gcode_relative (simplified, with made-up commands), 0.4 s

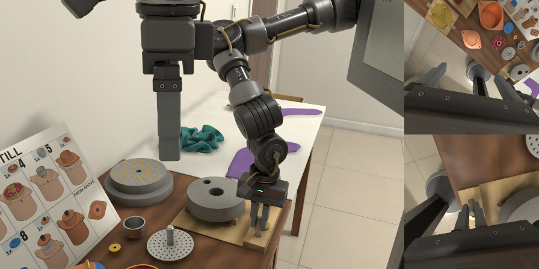R 351 -39 61, 0 0 -100, 88 -47 0, 13. L 561 295 463, 0 0 -100, 0 -100 0, 110. Base. Camera 557 681 626, -8 -91 -41, -100 7 2

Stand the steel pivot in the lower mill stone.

T1 G91 G1 X4.8 Y-4.4 Z33.4 A0.0 B0.0 C0.0 S0.0
